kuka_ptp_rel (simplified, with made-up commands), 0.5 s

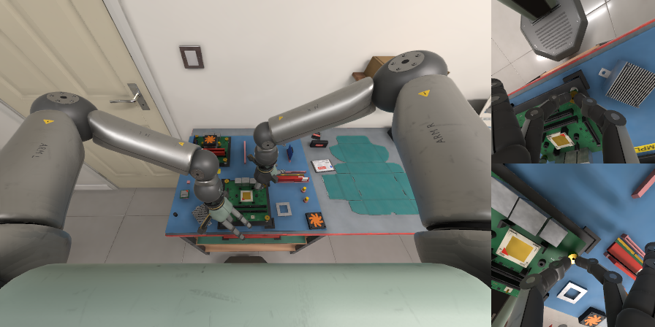R joints 101 12 -127 105 -58 -2 -134, 468 -81 62, 7 -7 -99, 69 -72 10, 4, tips 0 -12 145, 23 102 129, 0 10 145, -23 103 129. L joints 90 26 -116 129 -65 -15 68, 321 85 61, -4 -7 -100, 52 85 -8, 3, tips 0 10 143, 23 -102 130, 0 -10 147, -23 -103 129. Torso joints 774. Base. Head 0 54. Camera 125 1 691, 59 0 -81, 0 -100 0

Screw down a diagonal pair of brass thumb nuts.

R: PTP_REL {A1 -6.26, A2 2.19, A3 7.88, A4 -6.81, A5 -8.31, A6 3.80, A7 54.32}
R: GRIP(6.7)
R: SET_middle({middle_x 0.0, middle_y 0.9, middle_z 1.8})
L: PTP_REL {A1 3.96, A2 -6.14, A3 -4.28, A4 -3.40, A5 1.47, A6 5.69, A7 -58.58}
L: GRIP(6.8)
L: SET_thumb({thumb_x 0.0, thumb_y 2.1, thumb_z 1.7})
SET_torso({t1 3.5})
